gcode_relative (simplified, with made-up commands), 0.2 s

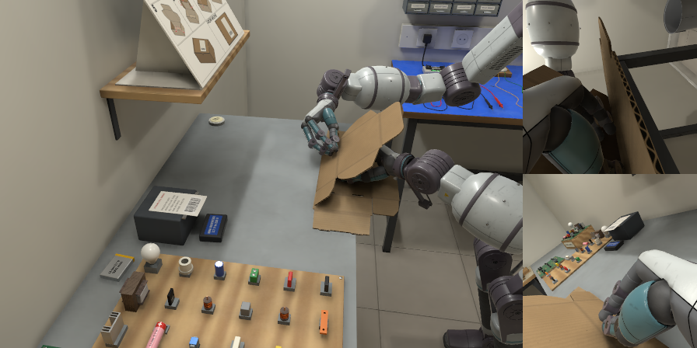R 611 -47 863, -48 74 -47, 84 54 -1, 0, tips 19 53 152, 30 65 155, 6 64 155. L 568 3 820, 90 -8 -42, 2 99 -13, 40, tips 21 -27 153, 30 -88 155, 6 -88 154. Base. Camera 626 1035 1467, 14 -82 -55, -99 -17 -1

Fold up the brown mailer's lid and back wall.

T1 G91 G1 X15.8 Y0.0 Z3.6 A2.4 B1.6 C3.2 S0.0
T1 M100 (index) 0.3 0.9 0.5
T2 G91 G1 X0.0 Y0.0 Z0.0 A0.0 B0.0 C0.0 S40.1
T2 M100 (thumb) 1.4 0.0 0.2
M100 (base) -0.4 0.0 0.0
